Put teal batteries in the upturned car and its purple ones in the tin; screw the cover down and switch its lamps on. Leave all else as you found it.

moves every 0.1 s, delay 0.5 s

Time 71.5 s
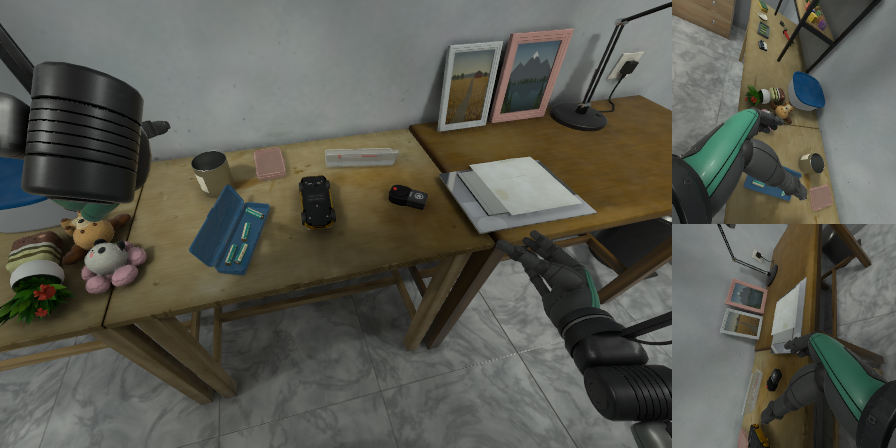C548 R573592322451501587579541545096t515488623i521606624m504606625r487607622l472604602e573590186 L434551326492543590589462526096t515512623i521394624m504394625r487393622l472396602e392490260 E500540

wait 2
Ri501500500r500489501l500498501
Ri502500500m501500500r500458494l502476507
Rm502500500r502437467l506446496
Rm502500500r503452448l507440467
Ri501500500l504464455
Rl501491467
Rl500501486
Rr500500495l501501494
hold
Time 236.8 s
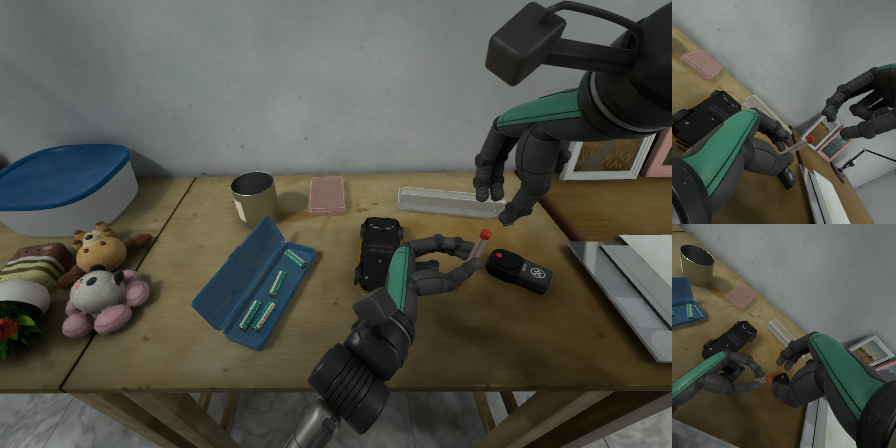C542 R543549314500600500498500600027t515526624i524567626m506568625r490540566l478539560e610543257 L541572314597500525525500403005t514464625i523444625m506443625r490457556l478458551e444606225 E505525

R501513500r500500501l500500501
R500511500t499496501
R500507500
hold
hold
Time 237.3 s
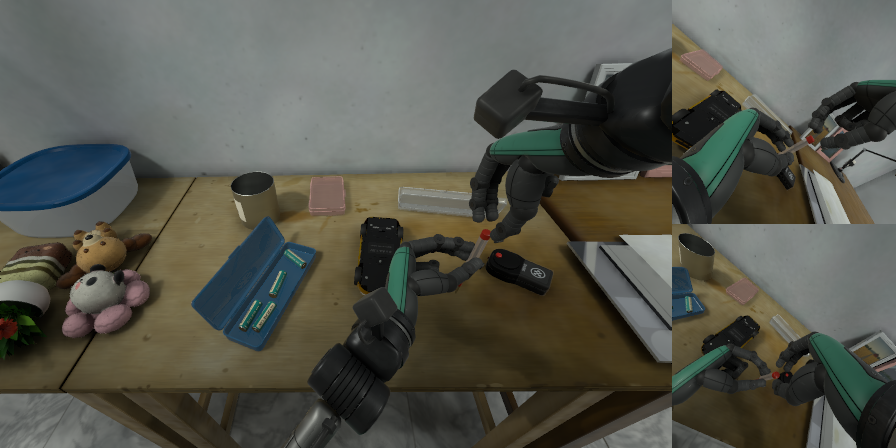C542 R543557314500600500498500600016t516532623i523563625m506564624r490540565l479539559e612546254 L541572314597500525525500403005t514464625i523444625m506443625r490457556l478458551e444606225 E505525

hold
Rt500505500i500495500m500496500
hold
Rt500505500i500495500m500496500
Rt500504500i500495500m500496500
Rt500504500i500495500m500496500
Rt500504500i500495500m500496500
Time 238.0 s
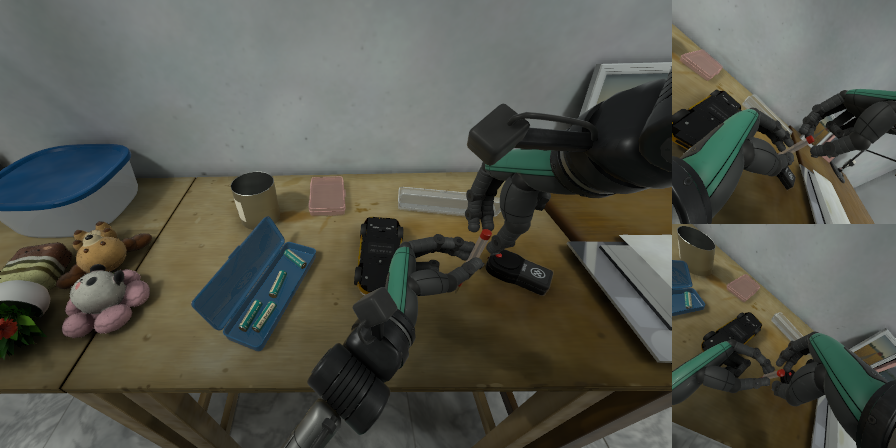C542 R544561314500600500498500600022t515528624i524566625m506565625r490540566l479539560e613548252 L541572314597500525525500403005t514464625i523444625m506443625r490457556l478458551e444606225 E505525

Rt500504500i500498500m500496500 Lt503486496
Rt500499500i500500499m500495501
Rt500503499i499497499m500500499
Rt501508497i499494498m500499498r500500498l500500498
Rt501510497m500499498r500500497l501500497
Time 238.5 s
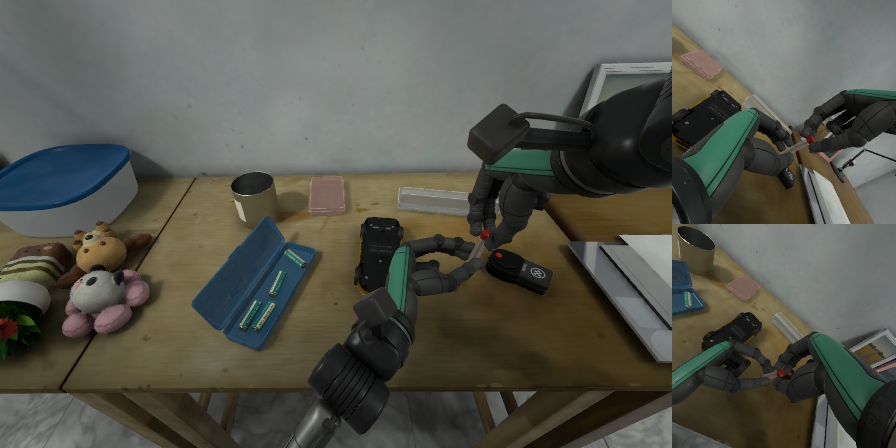C542 R544561314500600500498500600008t515535624i524558626m506558625r490540566l479539560e613548252 L541572314597500525525500403005t514464625i523444625m506443625r490457556l478458551e444606225 E505525

Rm500497499r500500497
Rt500508498r500500497l501501497
Rr500500497
Rr500500497l500500498
Rr500500497l500500498
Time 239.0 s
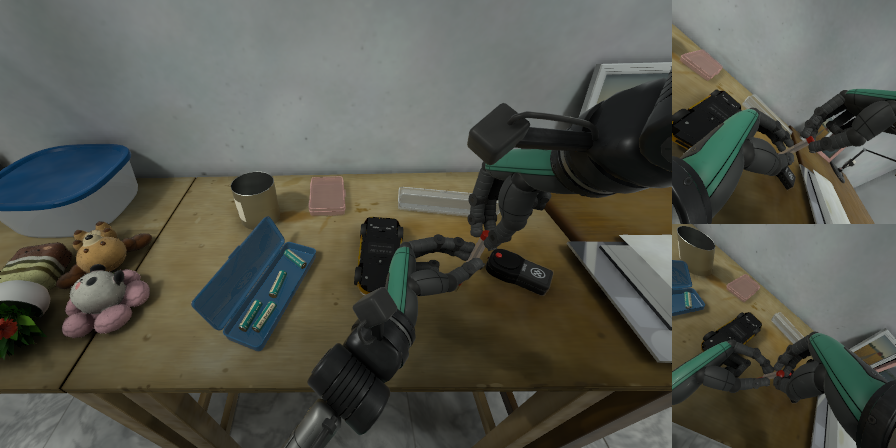C542 R544561314500600500498500600005t515536624i524556625m506556625r490540566l479539559e613548252 L541572314597500525525500403005t514464625i523444625m506443625r490457556l478458551e444606225 E505525

Rt501508497i498494498l500500498
Rm499497498r500501497l500501498
Rt501509497l500501498
Lt502485495i499506498
Rm500497499r499501499l500501499
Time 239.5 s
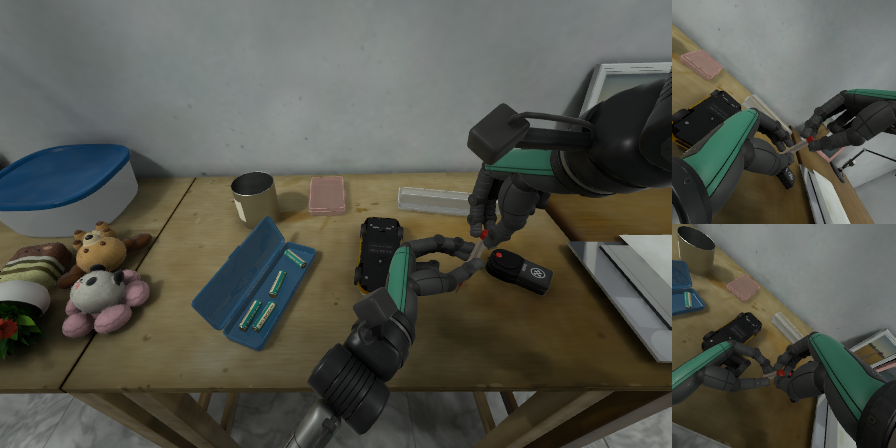C542 R544561314500600500498500600004t515537624i524556625m507556625r490540561l479540555e613548252 L541572314597500525525500403005t514464625i523444625m506443625r490457556l478458551e444606225 E505525

Rl500501499
Rr500501499
Rt501510497i499493498r500502499
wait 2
Rm500496498 Lt501492498i500503499m500503499
Lt499500500i500501500m500501500
Lt500501500i500499500m500499500
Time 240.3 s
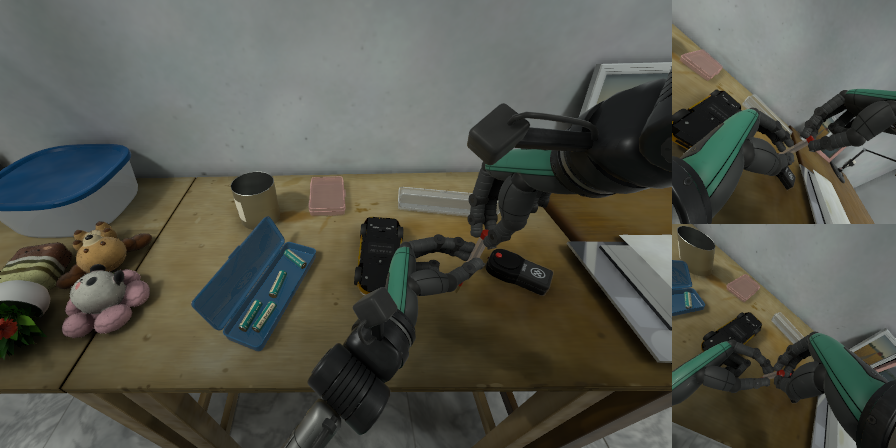C542 R544561314500600500498500600003t515538624i524556626m506555625r490542556l478542551e613548252 L541572314597500525525500403005t514464625i523444625m506443625r490457556l478458551e444606225 E505525

Lt500501500i500498500m500498500
Lt500501500i500497500m500497500
Lt500502500i500497500m500497500
Lt501508499i500492500m500492500r500501502l501502502
Lt501509499i500490500m500490500r500502506l500501503
Lm500493500r500501505l501502506
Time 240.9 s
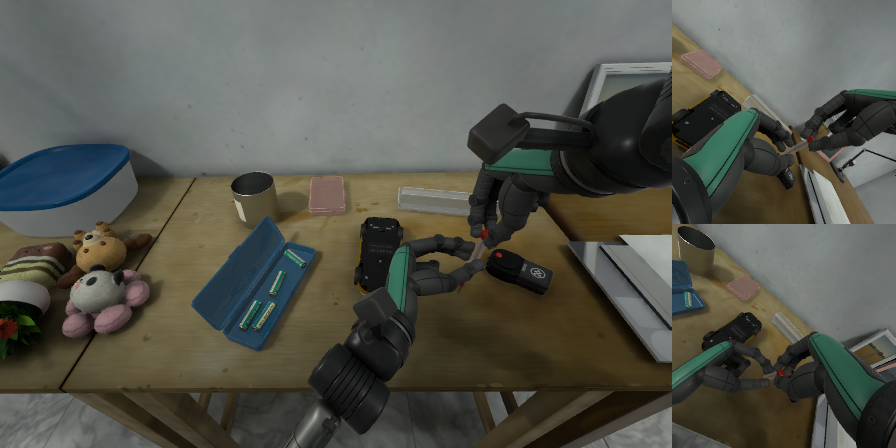C542 R544561314500600500498500600003t515538624i525556626m506555625r490543556l478542551e613548252 L541572314597500525525500403008t514467625i524443625m506443625r490457556l478458551e444606225 E505525

Lt500503500r500501503l500501504
Lr500500502
Lr500500502l500500502
Lr500500502
Lr500500502l500500502
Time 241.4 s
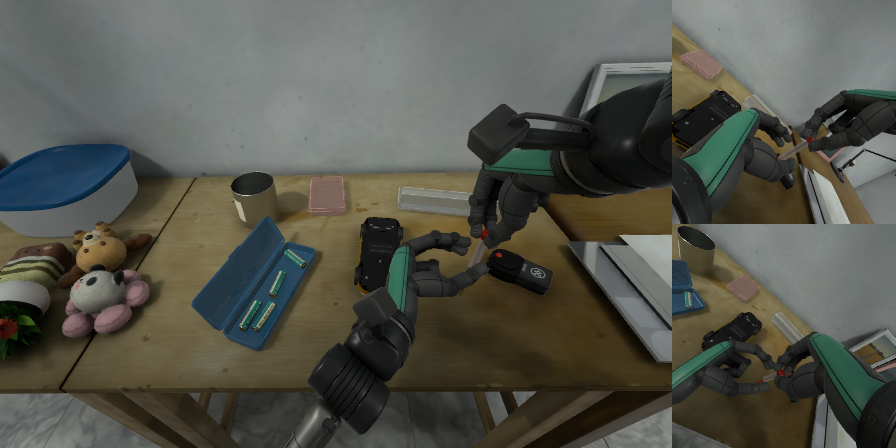C542 R544561314500600500498500600003t515538624i524555626m506555625r490543556l478542551e613548252 L541572314597500525525500403027t515475625i524433625m506432625r490459560l478459553e444606225 E505525

Lr500500502
hold
Lr500501501l501501501
hold
hold
Rt502511496i498493497
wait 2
L493499498
L485499496e482500500
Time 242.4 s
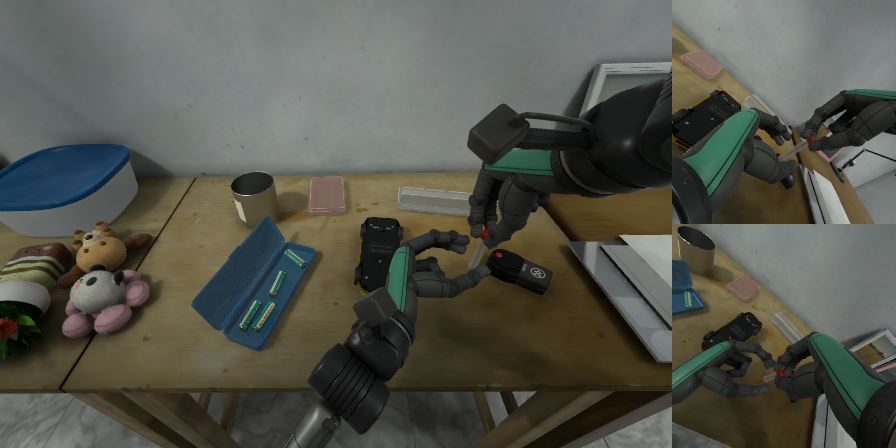C542 R544561314500600500498500600003t515538624i524555626m506555625r490543556l478542551e613548252 L541572314597500525525500403030t515476625i524431625m506431625r490460566l479461560e444606225 E505525

L479496495500500503500e475499503
L478490494499500506500
L477482494498500509500
L477477494496500512500
L476474494496500515500
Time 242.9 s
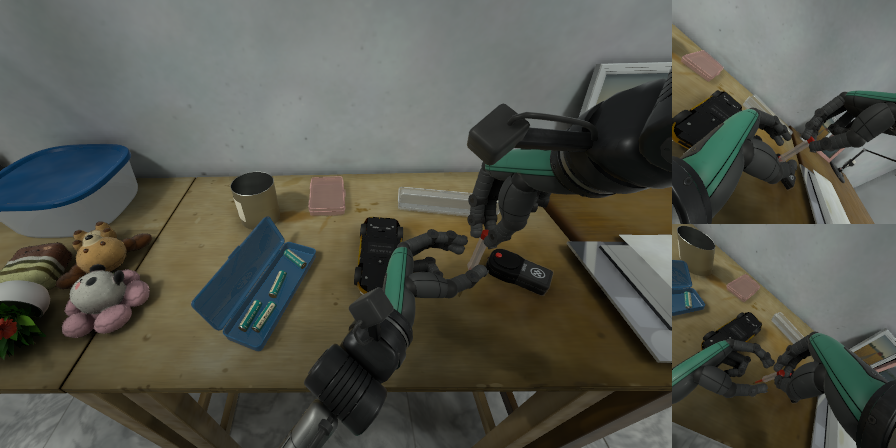C542 R544561314500600500498500600003t514538624i524555625m506555625r490543556l478542551e613548252 L539572314597500525525500403030t515476625i524431625m506431625r490460566l479461560e443606224 E505525

Rt503510497 L478475494496500514500
L486484495498500510500
hold
hold
L500500500
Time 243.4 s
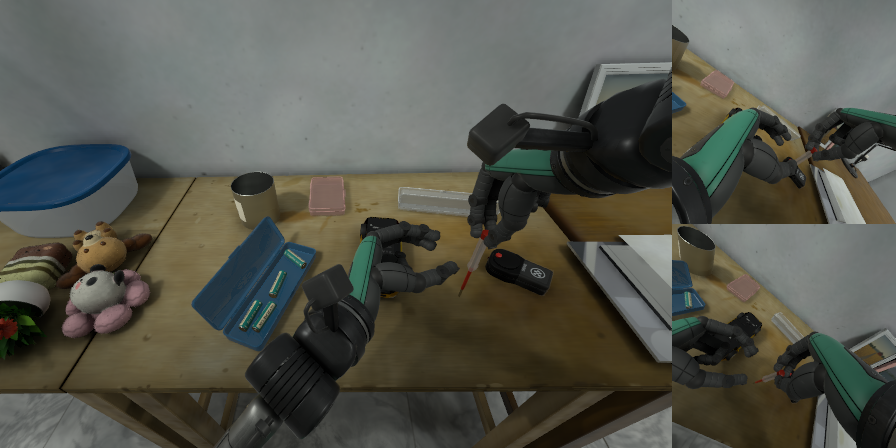C542 R544561314500600500498500600003t514538624i524555625m506555625r490543556l478542551e613548252 L528565311596514525525500403030t515476625i524431625m506431625r490460566l479461560e431604230 E505525

hold
Lt505498500i500496501m500499501
Lt528486497i502476500m500486504r500501504l500500501
Lt547466485i503451491m500461503r498491534l499500514
Lt545448469i502443479m499432487r493450554l493478540
Lt519441458i501454473m498437476r493406531l483435536
Lt494453463m498462476r495408493l480423510
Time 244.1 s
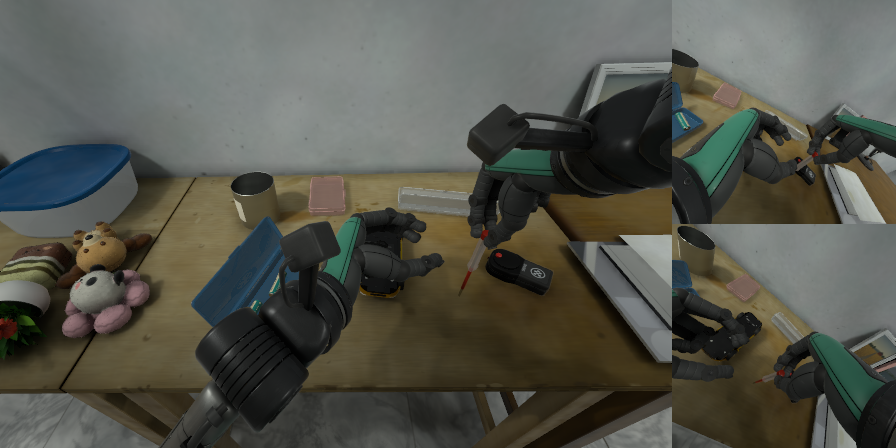C542 R544561314500600500498500600003t515537624i524555625m506555624r490543556l478542551e613548252 L523561309593526524525501403030t515476625i524431625m506431625r490460566l479461560e428603237 E505525

Lt484473479i500489490m499485486l488443484
Lt491492495i499500501m500496496
Lt497506506i493523519m499520515r500505504l500495495
Lt495521512i490555530m499569521r502546522l502520513
Lt485534511i493579522m501598488r505589503l511562512
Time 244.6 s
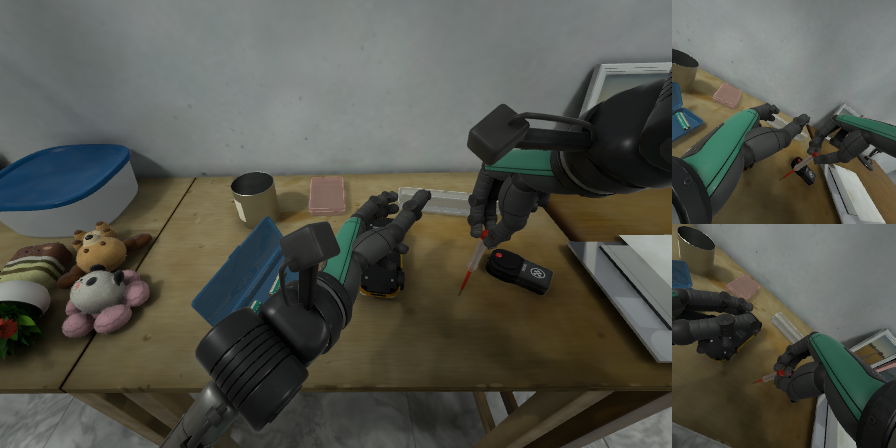C542 R544561314500600500498500600003t515537624i524555625m506555624r490543556l478542551e613548252 L523561309593526524525501403043t572423594i527367607m505362617r484409622l472436603e428603237 E505525

Lt473542502i498569506m502576457r506587463l517576481
Lt473536494i500539497m503534453r505549447l513554460
Lt481522496l509517464
Lt491508496i500503499
Lt496502497r500500497l501499495
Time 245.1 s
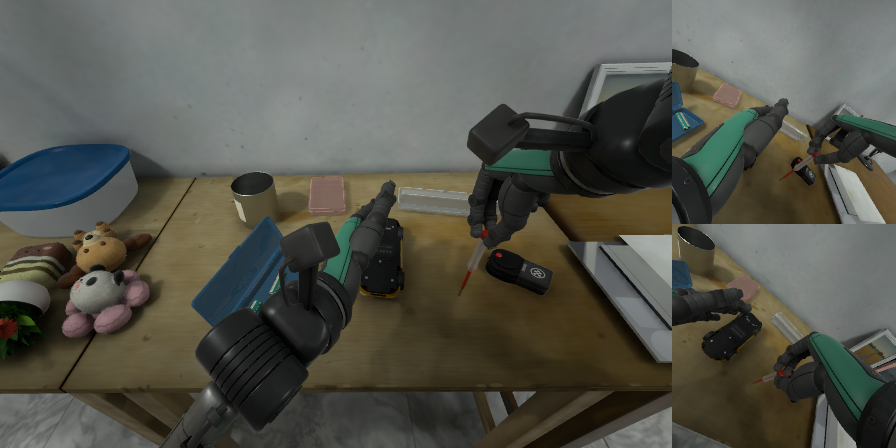C542 R544561314500600500498500600003t515537624i524555625m506555624r490543556l478542551e613548252 L523561309593526524525501403010t556406583i520383619m503379623r483373611l460385592e428603237 E505525

R500498500 L497499505505503504500t498502498l500500498
R500494500 L493497514514508513500e469484529
R499491500 L489496521521512520500t499501499i500502500
R499490500 L487495523523514522500t499501498i500501500
R500490500 L487495522524514523500
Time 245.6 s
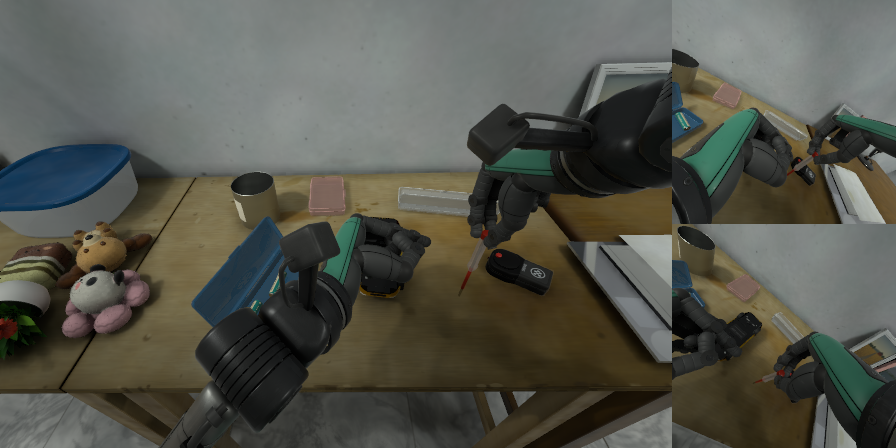C542 R544561314500600500498500600003t515537624i524555625m506555624r490543556l478542551e613548252 L523561309593526524525501403000t524454584i517450625m506456575r490460567l478462562e428603237 E505525

R501490500 L488494522524514523500
R500490500 L489496521524515523500
R500491500 L489497522524515522500
R500491499 L490499522523516521500
R500491499 L493503522521519520500
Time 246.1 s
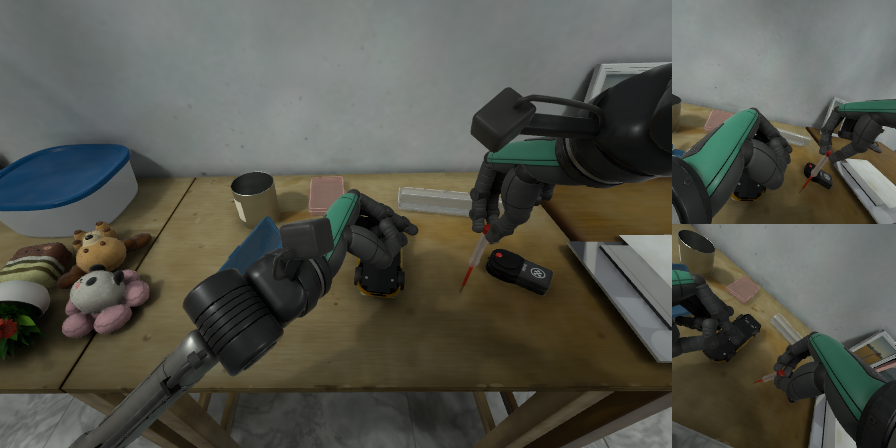C542 R543558314500600500498500600003t515537624i524555625m506555624r490543556l478542551e612547253 L519561316589542519508528404000t522456581i517452624m506456575r490460566l478462560e414594250 E505525

R500491500e499493503 L495507521517520518500
R500492500 L497510520512518514500
R500493500 L499511518509516511500e502467518
R500494500 L501514517507517511500e513493515
L504517517507520512500e525515515
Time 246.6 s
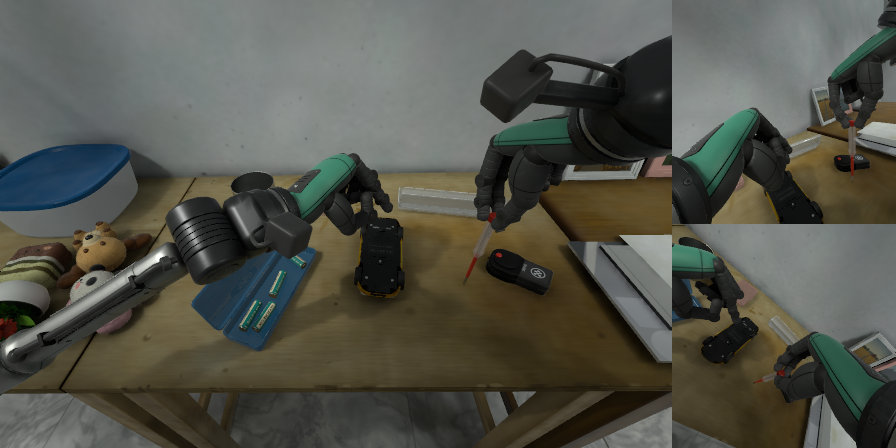C542 R544554314500600500498500600003t515537624i524555625m506555624r490543556l478542551e611546254 L514561327573565521467560427000t521456580i517452624m506456575r490460566l478462560e397571265 E505525

L506520517507524512500e533520518
L507523519508526513500
L506522519508526513500
L504513512505518509500
L502505504
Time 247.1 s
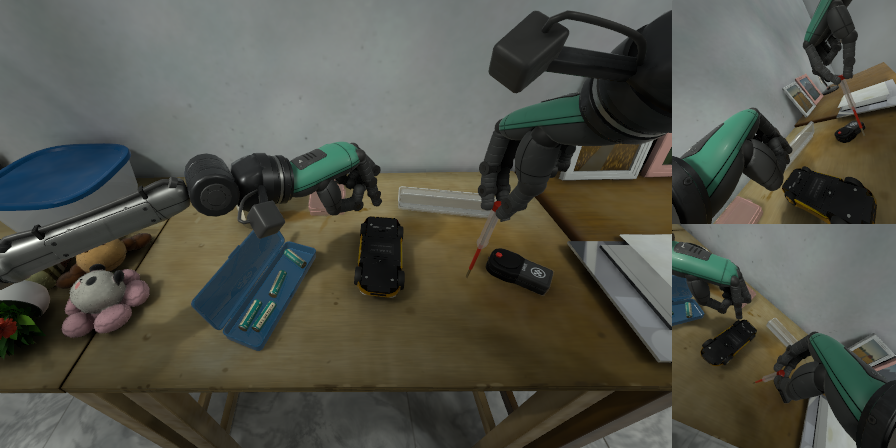C542 R544550314500600500498500600003t515537624i524555625m506555624r490543556l478542551e611543256 L513567336561578515433560456000t521456580i517452624m506456575r490460566l478462560e396552275 E505525

hold
hold
hold
L502510498
L504521496
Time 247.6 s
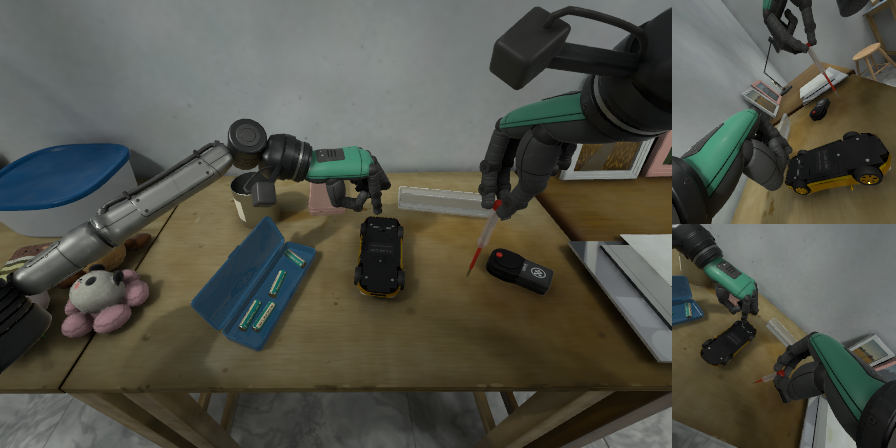C542 R544550314500600500498500600003t515537624i524555625m506555624r490543556l478542551e611543256 L515577344548588503412548494000t521456580i517452624m506456575r490460566l478462560e413558284 E505525

L506528495
L506526495
L504516497
L501506498
hold
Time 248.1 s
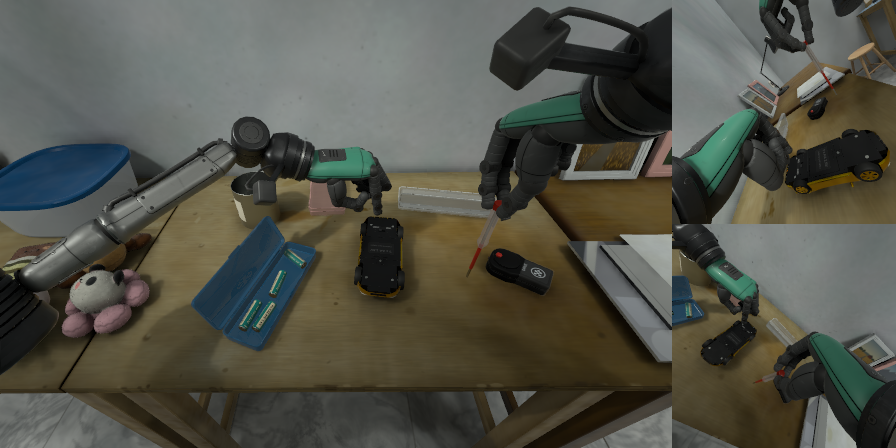C542 R544550314500600500498500600003t515537624i524555625m506555624r490543556l478542551e611543256 L515578344547588503412547495000t521456580i517452624m506456575r490460566l478462560e414558285 E505525

hold
hold
L500501500
L500503500
L500505500
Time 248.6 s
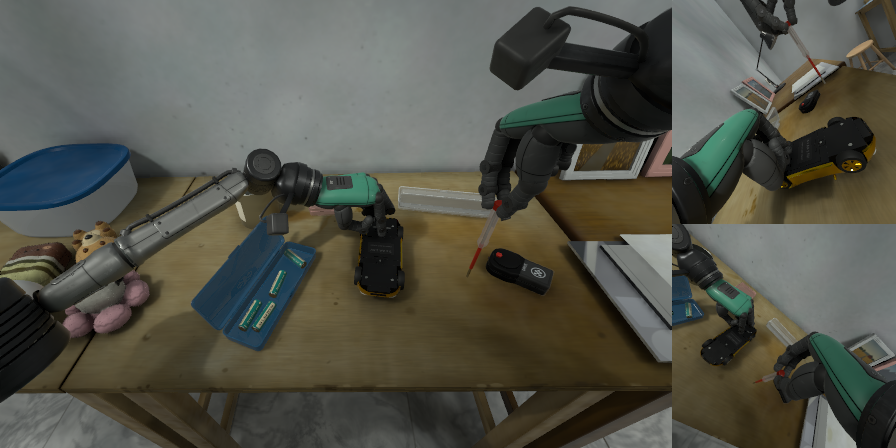C542 R544550314500600500498500600003t515537624i524555625m506555624r490543556l478542551e611543256 L517588342547588503412547495000t521456580i517452624m506456575r490460566l478462560e415563283 E505525

L500505500
L500505500
Rt504511497i498492497 L500505500e499499500
L500499500
L500499500
hold
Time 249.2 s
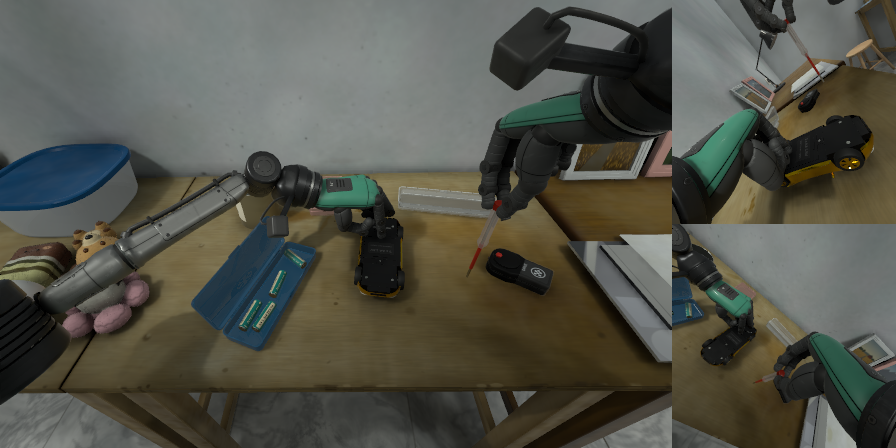C542 R544550314500600500498500600003t515537624i524555625m506555624r490543556l478542551e611543256 L517590342547588503412547495000t521456580i517452624m506456575r490460566l478462560e415564283 E505525

hold
hold
hold
L500501500
L500503500
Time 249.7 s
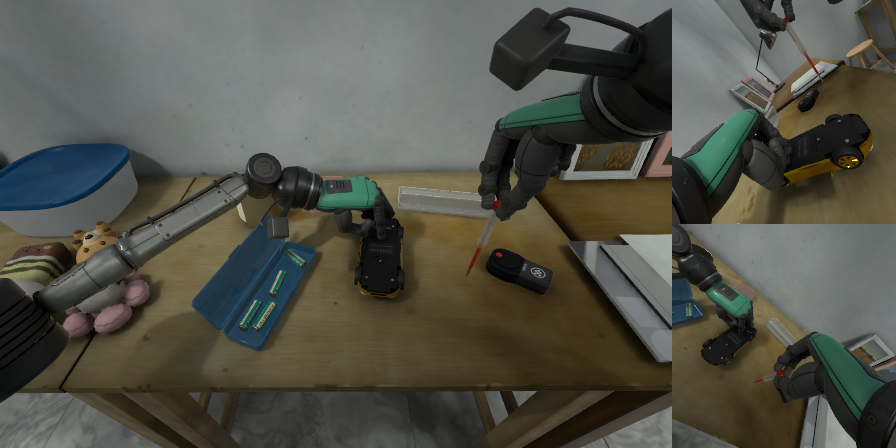C542 R544550314500600500498500600003t515538624i524555625m506555624r490543556l478542551e611543256 L517590342547588503412547495000t521456580i517452625m506456575r490460566l478462560e415563283 E505525

hold
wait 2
R489498507499513500500e487491518
R478496514499525499500e473477534
R471495518499532498500e465465540
R471497518499533498500e463461535
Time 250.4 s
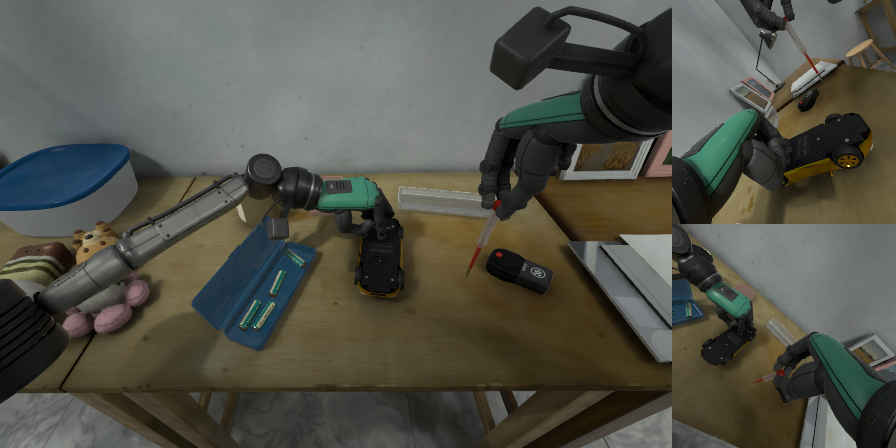C542 R544550314500600500498500600003t515538624i524555625m506555624r490543556l478542551e611543256 L517590342547588503412547495000t521456580i517452625m506456575r490460566l478462560e415563283 E505525

R473500517499533499500e461459529
R473502517499532500500e460455522
R474507516500532500500e460456516
R474510515501532500500e456460513
R475512515501533500500e452470512
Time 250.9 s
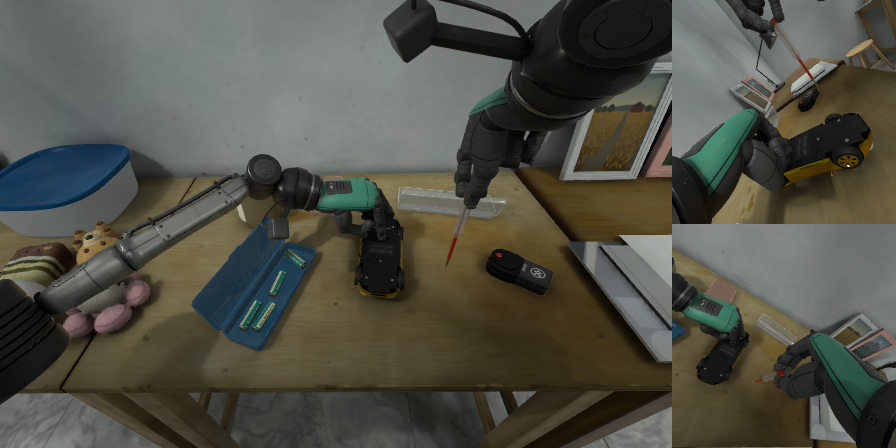C542 R535549319501600498531502595003t515538624i524555625m506555624r490543556l478542551e603536266 L517590342547588503412547495000t521456580i517452625m506456575r490460566l478462560e415563283 E505525

R477512514500531500500e452479510 Le501504499
R485508509500520500500e468489506
hold
R500499500
hold
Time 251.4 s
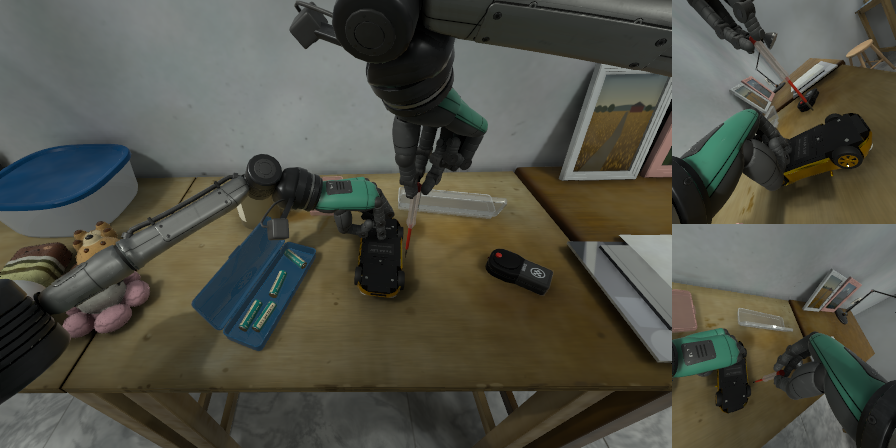C542 R522552327500600497577502564003t515538624i524555625m506555624r490543556l478542551e582515278 L517590343547588503412547495000t521456580i517452625m506456575r490460566l478462560e415563283 E505525

Rt502511496
R499501500501503500500e496496500
R498502500501510500500e490493500
R497503500501515500500e486491500
R497503500501517500500e484490499 Li500501499e501499500
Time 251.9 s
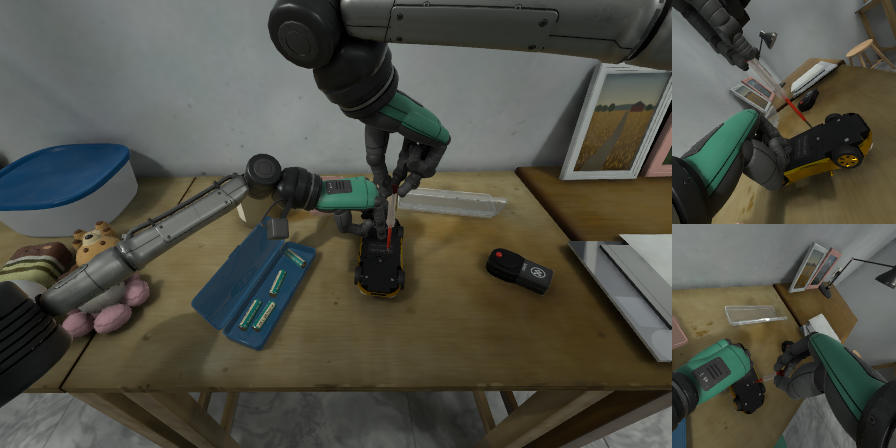C542 R517554330500600497590502544003t515538624i524555625m506555624r490543556l478542551e569509280 L517590343547588503412547495000t521456580i517452625m506456575r490460566l478462560e415564283 E505525

R497503499501518500500e483491499
R497503499501518500500e484493499
R498502500501514500500 Li500497501
L500502500500500501500i500503499
Li501504499
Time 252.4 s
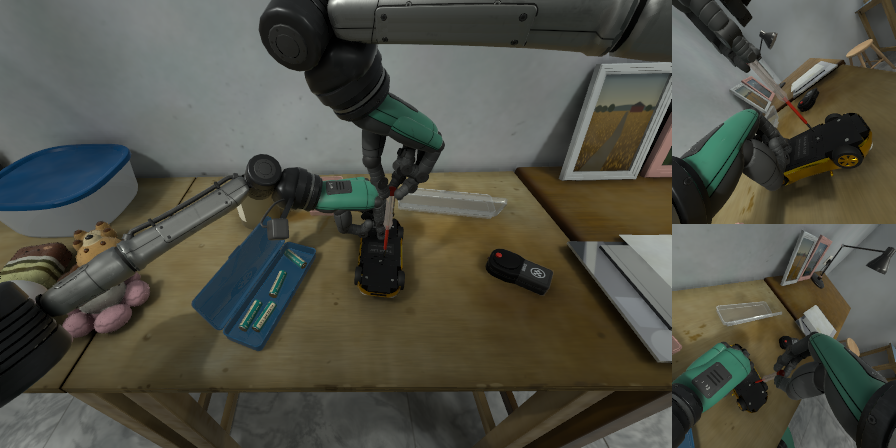C542 R516556330499600498595501531002t515538624i524555625m506555624r490543556l478542551e566507280 L517591343547588503412547495000t521456580i517452625m506456575r490460566l478462560e416564283 E505525

Li501505498
Li500502499
Re499497499 Li500503499
R499501500 Li501507497
R499502499e497494498 Li501504498
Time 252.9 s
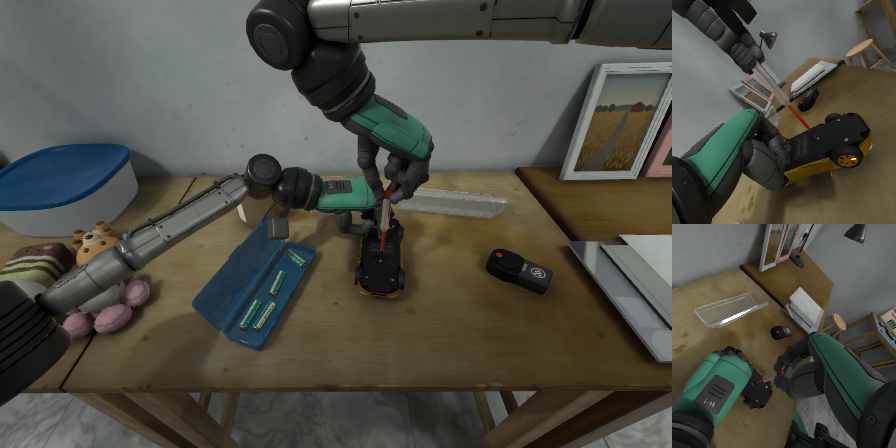C542 R515556330499600500600501509002t515538624i524555625m506555624r490543556l478542551e560504280 L517590343547588503412547495000t521456580i517451625m506456575r490460566l478462560e416564283 E505525

R499504499e497493497 Li501506498
R500503500e496492497 Li502509496
Re498497499 Li501506498
Li501509496
Li501508496
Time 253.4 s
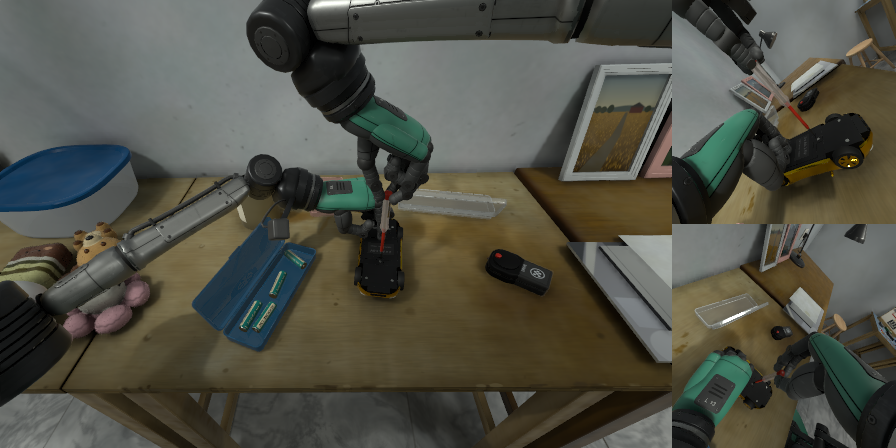C542 R515557330499600500600501509002t515538624i524555625m506555624r490543556l478542551e559504280 L517590343547588503412547495000t521456580i517453624m506456575r490460566l478462560e416564283 E505525

Li502509496
hold
Li501508496
Li501509496
R500500500500488500500e505489494 Li500508496
